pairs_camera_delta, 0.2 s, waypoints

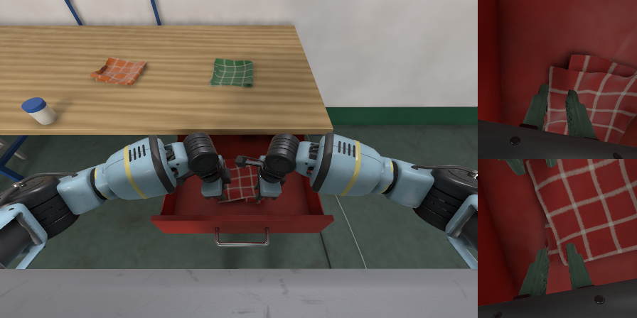R 62 103 617, -18 55 81, 0 -83 56, 24. L -51 103 615, 17 56 81, 0 -82 57, 24. Base. Head 0 55. Camera 1276, 0 -57 -82

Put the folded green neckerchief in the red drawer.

R: position x=+1 y=-9 z=-14 rotation rx=-0.5 ry=+0.0 rz=-0.2 | L: position x=+0 y=-11 z=-14
